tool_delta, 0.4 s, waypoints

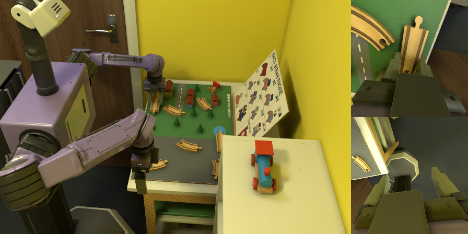R -99 890 756, 0 100 0, -11 0 -99, 94. L -100 1114 1410, 0 100 0, -100 0 8, 39. Base. Camera 1882, 0 65 76, 100 1 0

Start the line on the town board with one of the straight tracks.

R500500500 L500500509500500500489 B500500500
